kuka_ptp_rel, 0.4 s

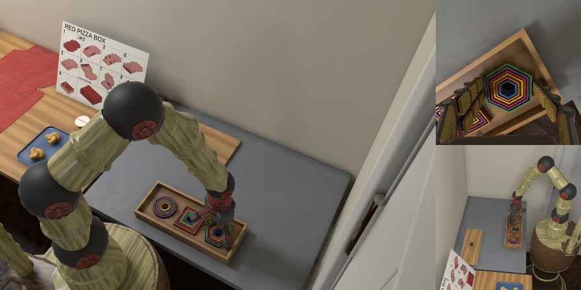R joints 42 -1 47 113 1 21 -4, 312 -247 44, 0 1 -100, -63 -78 -1, 87. Torso joints 266. Base. Camera -272 -452 1253, 59 21 -78, 34 -94 0

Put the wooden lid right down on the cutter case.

PTP_REL {A1 -0.53, A2 -2.11, A3 -1.71, A4 1.10, A5 -0.12, A6 2.73, A7 0.41}
